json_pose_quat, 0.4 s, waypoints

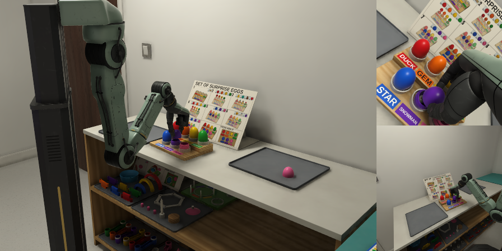R 390 292 856, 0 -1 -100, 78 63 0, 21, tips 20 28 148, 20 82 150, 9 54 75, -14 51 68. Camera 45 -1455 1468, 21 93 -31, 97 -23 -1
{"arm": {"position": [0.390, 0.292, 0.856], "rotation": [0.004, 0.429, 0.903, -0.004], "gripper": 0.021, "thumb": [0.020, 0.028, 0.148], "index": [0.020, 0.082, 0.150], "middle": [0.009, 0.054, 0.075], "ring": [-0.014, 0.051, 0.068]}}

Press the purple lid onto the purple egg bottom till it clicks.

{"arm": {"position": [0.385, 0.301, 0.852], "rotation": [-0.001, 0.428, 0.904, 0.000], "gripper": 0.006, "thumb": [0.022, 0.045, 0.144], "index": [0.022, 0.065, 0.146], "middle": [0.009, 0.053, 0.076]}}
